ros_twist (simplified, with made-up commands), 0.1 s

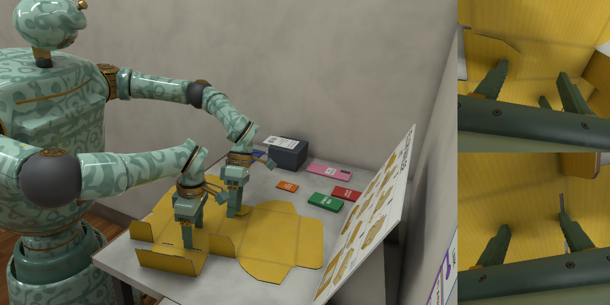R 537 -56 795, 0 0 -100, 6 -100 0, 70. L 614 40 818, 2 -38 -93, 5 -93 38, 70. Base. Camera 814 -658 1335, -27 86 -43, 95 30 1

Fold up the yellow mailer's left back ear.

right_twist: {linear: {x: 0.000, y: 0.000, z: 0.000}, angular: {x: 0.00, y: 0.00, z: 0.00}}
right_gripper: {position: 0.070}
left_twist: {linear: {x: -0.028, y: 0.128, z: 0.175}, angular: {x: 0.34, y: -0.01, z: -0.01}}
left_gripper: {position: 0.070}
cmd_vel: {linear: {x: 0.000, y: 0.000}, angular: {z: 0.00}}
